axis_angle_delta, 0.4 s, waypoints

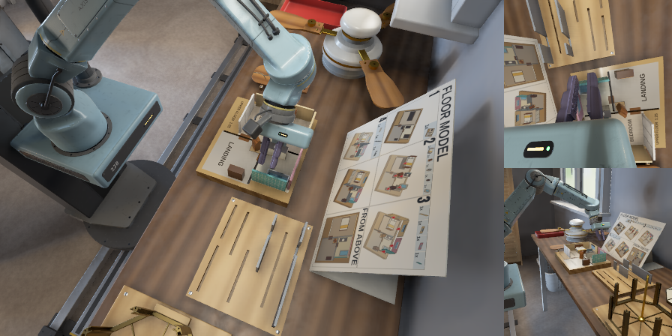R 606 18 177, 0 -58 -82, -100 1 0, 14. Base. Camera 694 -287 688, -18 47 -87, 93 36 0

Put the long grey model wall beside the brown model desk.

position: 8.2 -12.8 -0.5; rotation: -0.99 -0.11 0.08 1.2
base: 0.0 0.0 0.0
